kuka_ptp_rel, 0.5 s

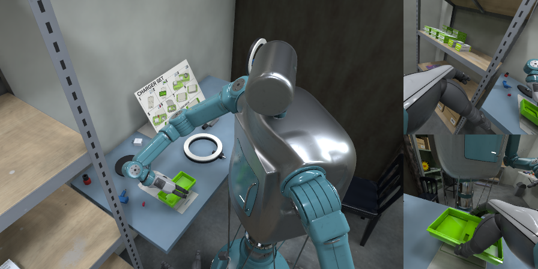R joints 53 24 -67 66 95 -108 -77, 337 -184 56, -43 -33 -84, -63 78 1, 77, tips 16 3 124, 24 96 125, 6 93 126. L joints -15 40 -11 122 62 -29 40, 372 152 126, 9 -87 -49, -99 -12 2, 96, tips 15 12 123, 21 -106 124, 4 -106 125. Torso joints 405. Base. Camera 391 576 1037, -16 -73 -67, -97 23 -1

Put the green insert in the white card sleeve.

R: PTP_REL {A1 1.41, A2 -1.84, A3 -4.72, A4 -4.86, A5 0.99, A6 2.69, A7 -3.79}
R: GRIP(62.2)
R: SET_middle({middle_x -1.0, middle_y -1.0, middle_z -0.7})
L: PTP_REL {A1 0.05, A2 0.00, A3 -0.02, A4 -0.03, A5 0.02, A6 -0.01, A7 0.00}
